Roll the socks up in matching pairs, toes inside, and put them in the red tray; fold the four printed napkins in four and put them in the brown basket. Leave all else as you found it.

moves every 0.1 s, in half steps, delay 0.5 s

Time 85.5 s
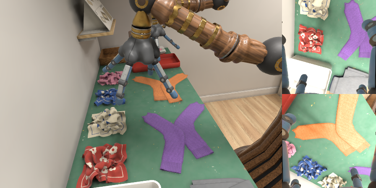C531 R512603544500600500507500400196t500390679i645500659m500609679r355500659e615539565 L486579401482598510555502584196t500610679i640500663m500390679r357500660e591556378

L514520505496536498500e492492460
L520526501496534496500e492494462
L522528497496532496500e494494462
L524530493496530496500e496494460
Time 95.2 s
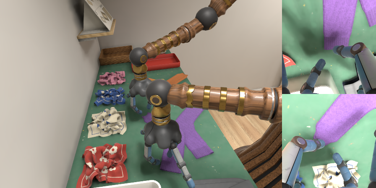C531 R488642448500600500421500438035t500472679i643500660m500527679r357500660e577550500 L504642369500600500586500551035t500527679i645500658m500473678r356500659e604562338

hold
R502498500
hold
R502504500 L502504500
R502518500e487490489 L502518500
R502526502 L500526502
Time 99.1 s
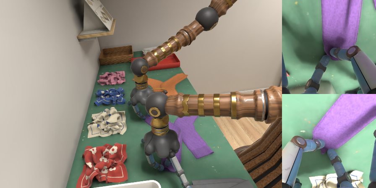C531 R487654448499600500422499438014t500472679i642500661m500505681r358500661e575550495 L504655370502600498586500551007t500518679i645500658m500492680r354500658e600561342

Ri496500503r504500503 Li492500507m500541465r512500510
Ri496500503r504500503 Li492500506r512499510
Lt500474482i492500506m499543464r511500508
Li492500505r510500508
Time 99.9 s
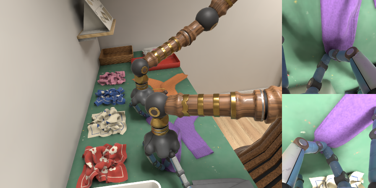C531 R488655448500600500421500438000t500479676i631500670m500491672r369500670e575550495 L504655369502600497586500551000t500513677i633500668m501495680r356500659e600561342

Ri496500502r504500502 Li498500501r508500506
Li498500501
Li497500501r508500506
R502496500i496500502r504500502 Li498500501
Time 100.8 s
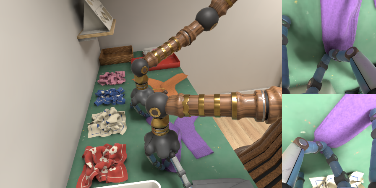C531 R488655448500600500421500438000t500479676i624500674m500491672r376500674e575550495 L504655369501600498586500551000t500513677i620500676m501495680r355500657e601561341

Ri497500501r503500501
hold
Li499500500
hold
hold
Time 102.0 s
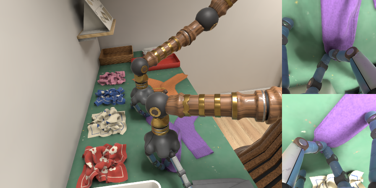C531 R488653448500600500421500438000t500479676i616500677m500490672r384500677e576550496 L504653369501600498586500551000t500513677i615500677m501495680r357500659e601561341

R502484500t500504500m500508501 L502482502r508500505
R504488500t500505500 L502488500
Rt500505500i501500499r499500499 Lr505500503
Rt500505500 Lr506500503
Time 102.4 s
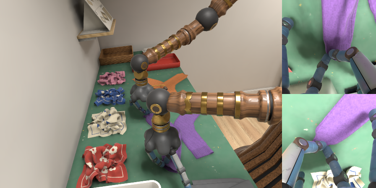C531 R488649448499600500421500438000t500477679i638500664m500497678r362500664e576551498 L504649370500600500586500551000t500513677i615500677m501495680r366500666e603562339

Rt500505500 Lr505500503
Rt500505500 Lr504500503
R504498500500504500500t500499500m500510500 Lr504500503
R506500500500512500500t500492500m500516501 Lr505500503
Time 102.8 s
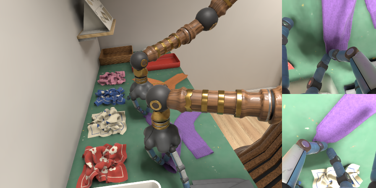C531 R488647448500600500421500438002t500483679i646500658m500505679r354500658e577551499 L504647370500600500586500551000t500513677i615500677m501495680r374500671e603562339

R508500500500518498500t500486500m500519500 Lr505500503
R508502500502520498500t500488500m500516500
R508502498502522498500
R508502498500522498500t500497500
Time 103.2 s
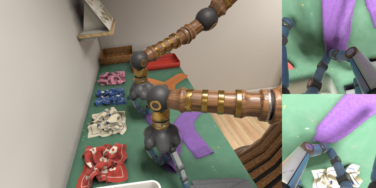C531 R488647448500600500421500439000t500488679i646500658m500507679r354500658e577551499 L504647370500600500586500551000t500513677i615500677m501495680r379500674e603562339

R508502498500520498500
R508502500502520498500
R508502500502522498500
R508500500500522498500
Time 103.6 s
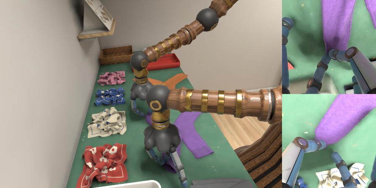C531 R489648447501600501412502452033t500473679i646500658m500526678r354500658e577551497 L504647370500600500586500551000t500513677i615500677m501495680r384500677e603562339

R508500500500520498500
R508502498502520498500
R506504498502516498500
R504508500500508500500
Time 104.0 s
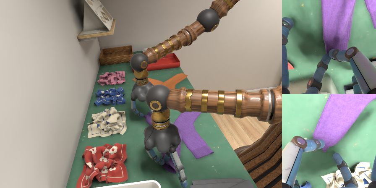C531 R491649447503600501406503467036t500472679i646500658m500528679r354500658e577552495 L504647370500600500586500551000t500513677i615500677m501495680r384500677e603562339

R502510502
R504512502500500500500
R504510500
R504510500
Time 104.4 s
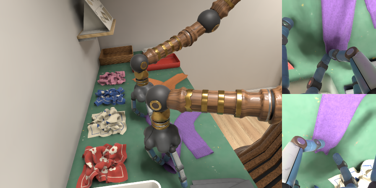C531 R492649447505600501402505481036t500472679i646500658m500528679r354500658e578552494 L504647370500600500586500551000t500513677i615500677m501495680r384500677e603562339

R502510500
R502512502
R502510502
hold
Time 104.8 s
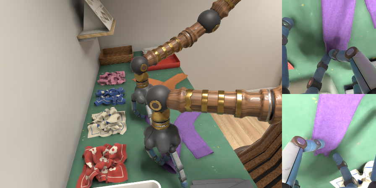C531 R492652447505600501402506483036t500472679i646500658m500528679r354500658e577552493 L504647370500600500586500551000t500513677i615500677m501495680r384500677e603562339

Rm500501501
hold
hold
hold
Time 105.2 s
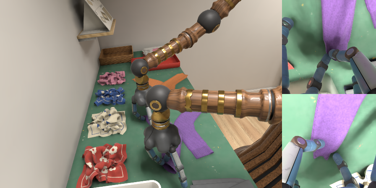C531 R492655447505600501402505482035t500472679i646500658m500527678r354500658e577552491 L504647370500600500586500551000t500513677i615500677m501495680r384500677e603562339

Rm500502502
hold
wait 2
R504502502m500503501
Rt500505500m500496501
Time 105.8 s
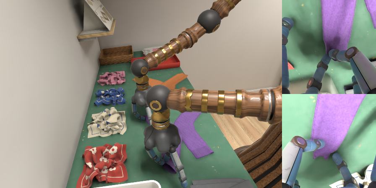C531 R492655447505600501402505482035t500472679i646500658m500527678r354500658e577552491 L504647370500600500586500551000t500513677i615500677m501495680r384500677e603562339

Rm500496500 Lm498543463
Rt500505500m500495500
Rt500505500m500494500
Rt500505500
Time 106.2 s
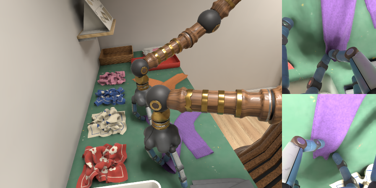C531 R492655447505600501402505482035t500472679i646500658m500526679r354500658e577552491 L504647370500600500586500551000t500512677i615500677m502495680r384500677e603562339

Rt500505500m500494500
Rt500505500m500493499
Rt500505500m500493499
Rt500506500m500493499
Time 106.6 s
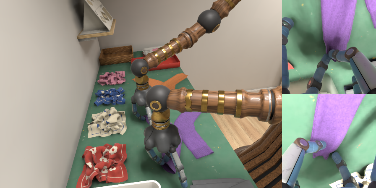C531 R491655446505600501402505482025t500478679i646500658m500523679r354500658e577552491 L504647369500600500586500551000t500512677i615500677m502495680r384500677e603562339

Rt500506500m500494500
Rt500501499m500494499
Rm500494500
Rm500494499
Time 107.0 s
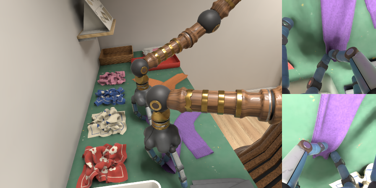C531 R491655447505600501402505482013t500484679i646500658m500517679r354500658e577552492 L504647370500600500586500551000t500512677i615500677m502495680r384500677e603562339

Rm500494501
Rm500494501
Rm500494501
Rt500512493i497500503m500484488r503500503
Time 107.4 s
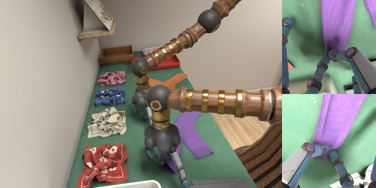C531 R492655447505600501402505483004t500487679i646500658m500510679r354500658e577552491 L504647370500600500586500551000t500512677i615500677m502495680r384500677e603562339

Rt500523486i493500506m500470474r507500506
Rt500531478i493500506m500459461r507500506
Rt500528480i492500506m500458463r508500506
Ri492500506r508500506
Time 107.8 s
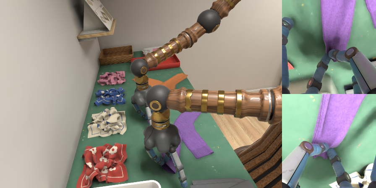C531 R491654447505600501402505482000t500485679i646500658m500505681r354500658e577552491 L504647370500600500586500551000t500512677i615500677m502495680r384500677e603562339

Ri492500506r508500506
Ri492500505r508500505
Ri492500505r508500505
Ri493500504r507500504
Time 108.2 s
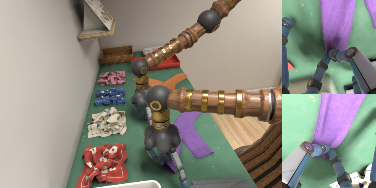C531 R491655447505600501402505482000t500489678i639500664m500506680r361500664e577552491 L504647370500600500586500551000t500512677i615500677m502495680r384500677e603562339

Ri492500504r508500504
hold
Ri494500503r506500503
Ri494500503r506500503
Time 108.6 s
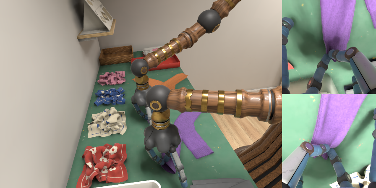C531 R491655447505600501402505483000t500489677i628500671m500506680r372500671e577552491 L504647370500600500586500551000t500512677i615500677m502495680r384500677e603562339

hold
hold
hold
hold
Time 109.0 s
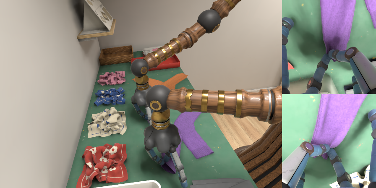C531 R491655447505600501402505483000t500489677i621500675m501506680r379500675e577552491 L504647370500600500586500551000t500512677i615500677m502495680r384500677e603562339

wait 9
R506494500500500502500
R506486500
R504480502498500502500
R506480502498500504500
R506482502e501498512
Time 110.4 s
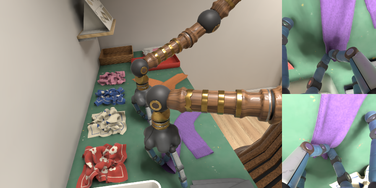C531 R491655447505600501402505483000t500489677i616500677m501506680r384500677e577552491 L504647370500600500586500551000t500512677i615500677m502495680r384500677e603562339

R502480502500500504500
R500480502
R504480500500500502500 L502496500
R510476501500502502500 L506486502500506500500
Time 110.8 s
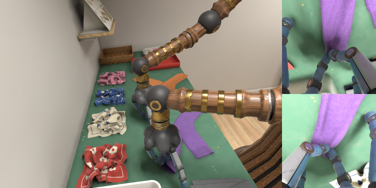C531 R492652447503600500402503483000t500489677i616500677m501506680r384500677e580554495 L504647370500600500586500551000t500512677i615500677m502495680r384500677e603562339

R516472503498504500500 L510474501500512500500
R520472505500504500500 L512470503500514500500
R520470503500504500500 L512470503500514500500
R518470503500506500500 L510472501500514500500
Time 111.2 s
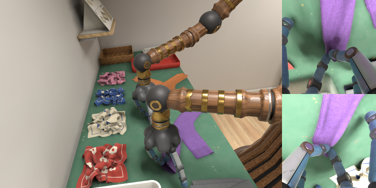C531 R492648447500600500402501483000t500489677i616500677m501506680r384500677e581555497 L504647370500600500586500551000t500512677i615500677m502495680r384500677e603562339

R518472503 L510472501500514500500
R518472503500504498500 L510472503500516500500
R518472505500506498500 L512470503500516500500
R524474507500508500500 L516474503500514500500
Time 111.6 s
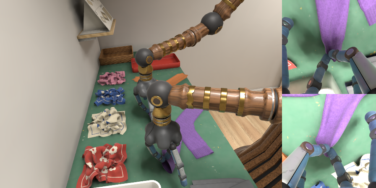C531 R495642447499600500401499485000t500489677i616500677m501506680r384500677e585558501 L506642370500600500590500543000t500512677i615500677m502495680r384500677e605563337

R532478504500508500500 L520478505500512500500
R534480504502508498500 L524478505498512498500
R534480506502508498500e515508509 L524478505500514498500
R534480506500508500500 L522480505500514500500
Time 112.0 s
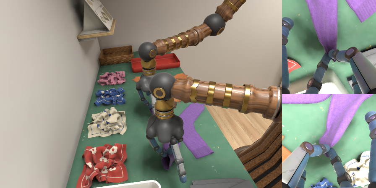C531 R499636448500600500401500489000t500489677i616500677m501506680r384500677e589560503 L507636370500600500595500533000t500512677i615500677m502495680r384500677e607563335

R532480506500510500500 L522480505500514500500e503498488
R534478504500510498500 L522478505500514498500
R534478504502508498500 L520478503500512498500
R534480506502508500500 L522480507500512498500
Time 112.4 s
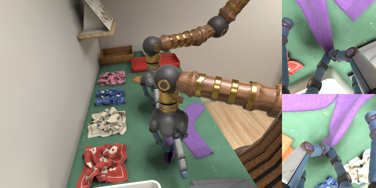C531 R505631449500600500400500495000t500489677i616500677m501506680r384500677e595564505 L512631371500600500597500523000t500512677i615500677m502495680r384500677e610565334

R530480506500508500500 L520480505500512500500
R520488503 L514488503500508500500
hold
hold
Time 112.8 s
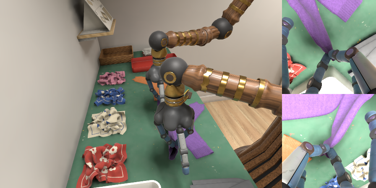C531 R512626450500600500400500502000t500489677i616500677m501506680r384500677e601567506 L516626372500600500599500512000t500512677i615500677m502495680r384500677e613565332

hold
L502498500
hold
hold
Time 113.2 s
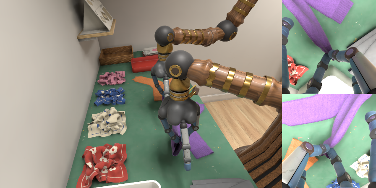C531 R517623450499600500400499507000t500489677i616500677m501506680r384500677e605569505 L519623373500600500600500505000t500512677i615500677m502495680r384500677e615566331

R502498502500502500500
hold
hold
hold
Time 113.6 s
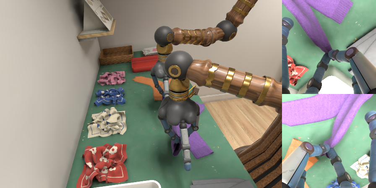C531 R517623450500600500400500507000t500489677i616500677m501506680r384500677e605569505 L519624373500600500600500505000t500512677i615500677m502495680r384500677e614566331

hold
hold
hold
hold
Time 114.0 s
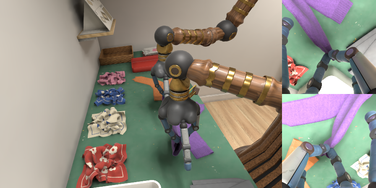C531 R517623451500600500400500507000t500489677i616500677m501506680r384500677e605569505 L519624373500600500600500505000t500512677i615500677m502495680r384500677e614566331

hold
R509498512 L499498512500504500500
R513496523500502500500 L495496522500508500500
R514496529 L494494528500508500500
R514496531500504500500 L492494527500506500500
R514496529 L492496527500508500500
R514498527502502500500e511502511 L494496526500508502500
R514496529502504500500 L494496526500508502500
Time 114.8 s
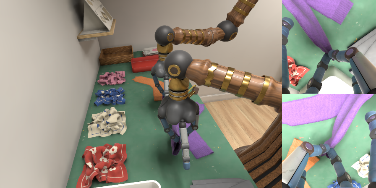C531 R518623453500600500400500508000t500489677i616500677m501506680r384500677e607570506 L518623375500600500600500503000t500512677i615500677m502495680r384500677e613565332

R514496529 L494496526500508500500
R514496527500502500500 L494496526500508500500
R514496527500502500500 L492496527500506500500
R514496529500504500500 L494496526502508502500
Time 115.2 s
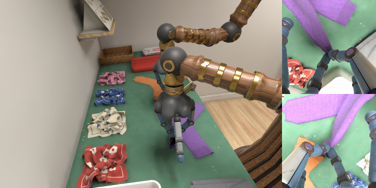C531 R521623459500600500400500510000t500489677i616500677m501506680r384500677e612572507 L516623381500600500600500497000t500512677i615500677m502495680r384500677e609564334

R516498527 L495496522502508502500
R521500515502502500500 L507500512500508500500
R526504502 L520504501500508500500
R528506494 L528506496500508500500e516506491
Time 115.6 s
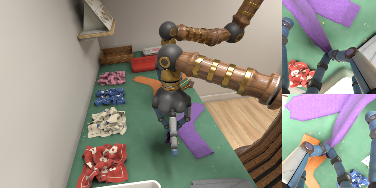C531 R523622466500600500401500512000t500489677i616500677m501506680r384500677e617574508 L514622387500600499600500491000t500512677i615500677m502495680r384500677e604562336

R528506494 L530506496500508500500e516506491
R528508496 L528506494500508500500
R528506498 L526506496500508500500
R528506496 L526506496500508500500
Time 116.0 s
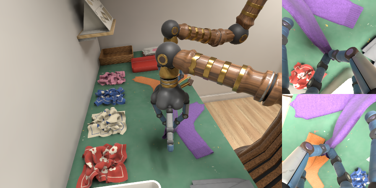C531 R527622469500600500401500514000t500489677i616500677m501506680r384500677e623576506 L515623390500600500599500485000t500512677i615500677m502495680r384500677e604562336

R528508494 L528506496500508498500
R526508496 L528508496500508498500
R526512496 L528512496500510500500
R528514496 L528514496500512500500
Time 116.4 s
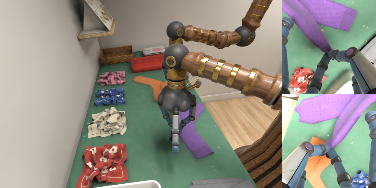C531 R533624468499600500401499514000t500489677i616500677m501506680r384500677e629579501 L521624389500600500598500479000t500512677i615500677m502495680r384500677e610564335

R530514496 L528514496500512500500
R528514496 L526514496500510500500
R528514496 L526514496498510500500
R528514496 L526514496498512500500e516506493
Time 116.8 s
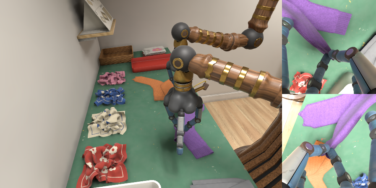C531 R538626467500600500401500514000t500489677i616500677m501506680r384500677e637581494 L527626389500600500596500472000t500512677i615500677m502495680r384500677e615567334

R528516496e529498442 L528514496500512498500e518506493
R526518496e527496444 L526516496500512498500e520506497
R524520499e525494454 L526520498500512500500e520506497
R524520497e524494463 L524522499500512500500
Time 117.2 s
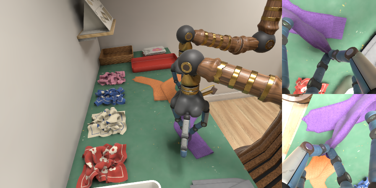C531 R544630466500600499401500514000t500489677i616500677m501506680r384500677e645582481 L532630388500600500593500464000t500512677i615500677m502495680r384500677e621570334

R526520496 L524522497500512500500
R526522498 L524520497500512500500
R526522498 L524520499500512500500
R524520499 L524520499500512498500
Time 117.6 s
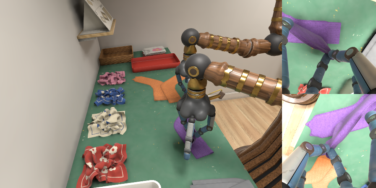C531 R549634466500600500401500514000t500489677i616500677m501506680r384500677e652581468 L538634387500600500590500455000t500512677i615500677m502495680r384500677e627572333

R524520497 L524522499498512498500
R522522497 L522522497498512500500
R520522499 L520520497500510500500
R518520499 L520520497500510500500
